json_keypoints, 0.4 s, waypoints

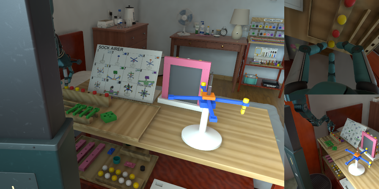R 590 155 880, 0 0 -100, -87 49 0, 31, tips 0 -24 153, 21 12 153, -21 12 152. Base. Camera -529 -294 1340, 91 1 -42, 3 -100 3
{"arm": {"points": [590.0, 154.9, 999.9, 612.1, 142.7, 879.9, 567.4, 167.6, 880.0], "thumb": [0.0, -23.8, 152.7], "index": [20.8, 12.0, 152.6], "middle": [-20.6, 11.9, 152.1]}, "base": [0.0, 0.0, 0.000]}

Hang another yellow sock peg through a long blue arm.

{"arm": {"points": [591.7, 151.6, 993.3, 613.3, 138.4, 873.3, 568.9, 163.8, 873.4], "thumb": [0.0, -23.4, 152.2], "index": [20.8, 11.9, 152.6], "middle": [-20.4, 12.2, 152.5]}, "base": [0.1, 0.0, 0.001]}
